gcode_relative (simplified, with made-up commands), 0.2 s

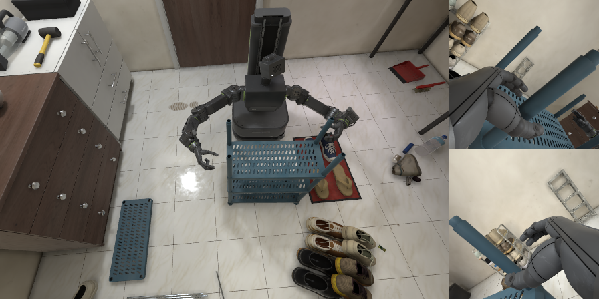R 678 -316 638, 25 97 -8, 97 -25 2, 56, tips 13 5 104, 20 73 105, 5 74 105, -8 34 55, -18 33 50. L 515 257 638, 9 -100 0, -100 -9 0, 55, tips 13 -6 105, 20 -73 105, 5 -73 105, -8 -33 55, -18 -33 50. Base. Camera 1129 -231 1559, -49 -3 -87, -1 100 -3

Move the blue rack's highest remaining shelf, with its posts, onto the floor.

T1 G91 G1 X13.1 Y35.3 Z-0.2 A2.1 B-0.1 C-1.0 S55.6
T2 G91 G1 X0.1 Y-9.7 Z0.5 A0.0 B0.0 C0.0 S55.2
